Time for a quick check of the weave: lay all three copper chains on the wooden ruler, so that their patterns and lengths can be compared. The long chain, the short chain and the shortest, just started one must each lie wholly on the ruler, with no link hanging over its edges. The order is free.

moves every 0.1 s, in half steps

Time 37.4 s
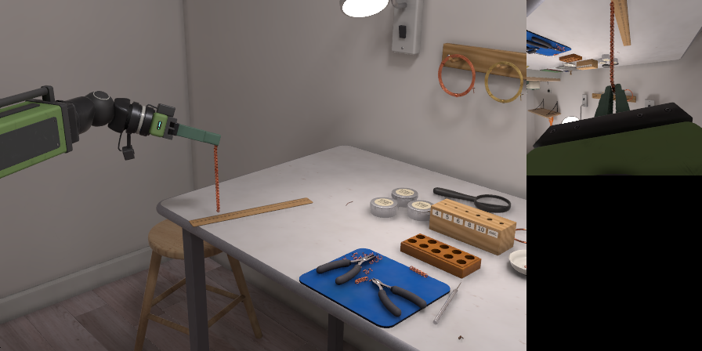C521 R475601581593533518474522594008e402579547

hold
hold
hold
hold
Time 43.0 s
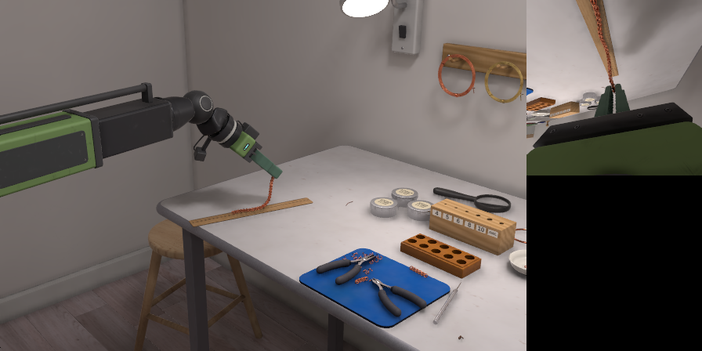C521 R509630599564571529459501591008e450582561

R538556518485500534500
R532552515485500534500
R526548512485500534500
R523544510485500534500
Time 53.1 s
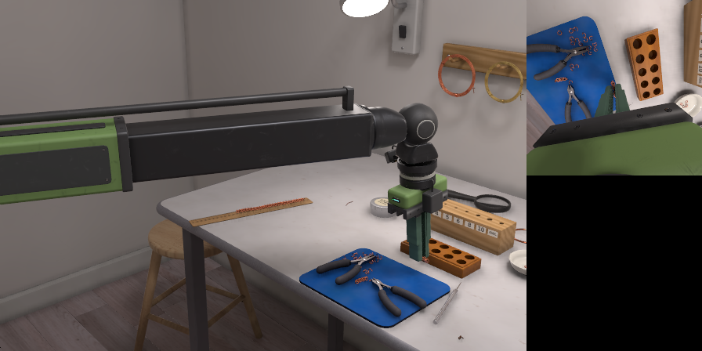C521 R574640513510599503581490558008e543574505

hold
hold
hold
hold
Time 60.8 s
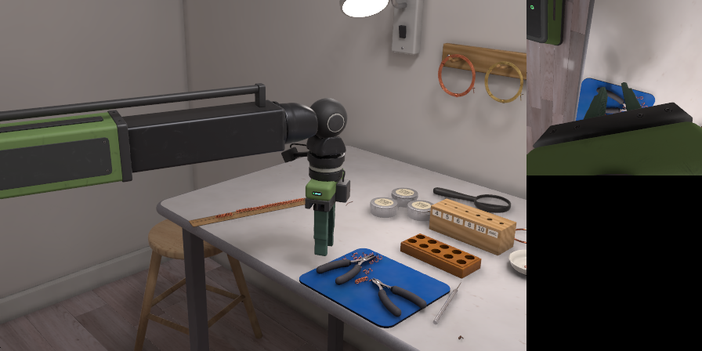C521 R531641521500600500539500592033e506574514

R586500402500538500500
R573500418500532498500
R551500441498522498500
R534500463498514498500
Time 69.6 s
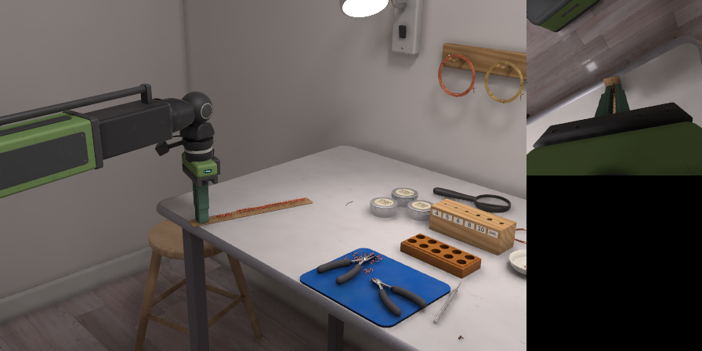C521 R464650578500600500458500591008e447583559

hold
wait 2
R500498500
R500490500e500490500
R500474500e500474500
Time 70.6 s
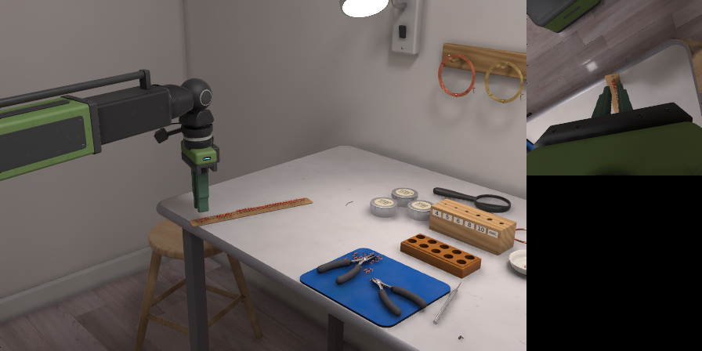C521 R464641578500600500458500591015e447574559

R502430500e500444500
R500436500e500444500
R500448500e498448500
hold
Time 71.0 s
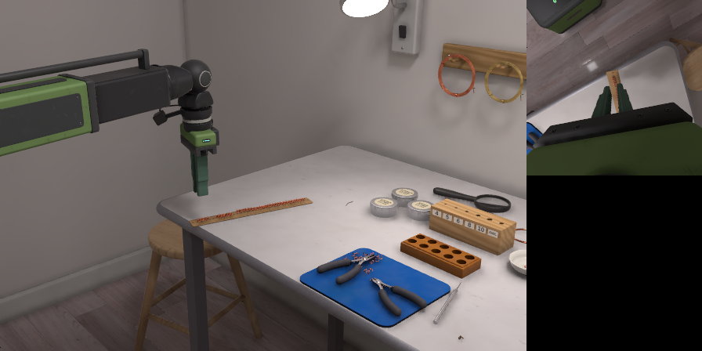C521 R464631578500600500458500591015e447564559

R500486500
hold
hold
hold
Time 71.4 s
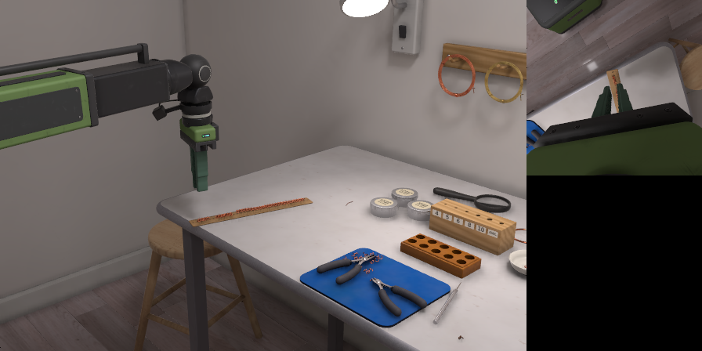C521 R464630578500600500458500591015e447563559

hold
hold
hold
hold
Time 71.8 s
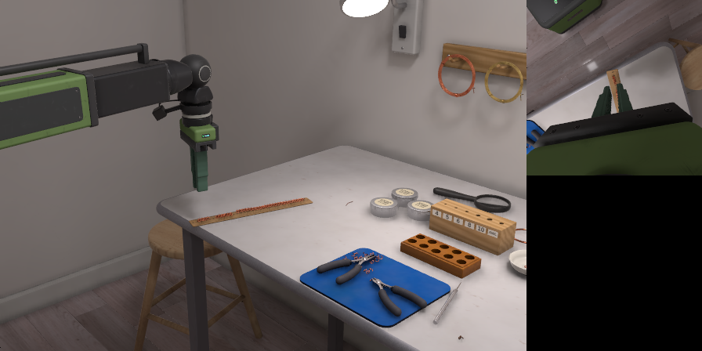C521 R464630578500600500458500591015e447563559

hold
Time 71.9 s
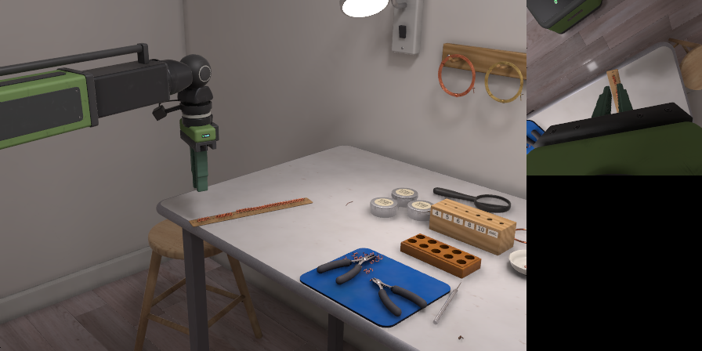C521 R464630578500600500458500591015e447563559

hold
hold
hold
hold
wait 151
done
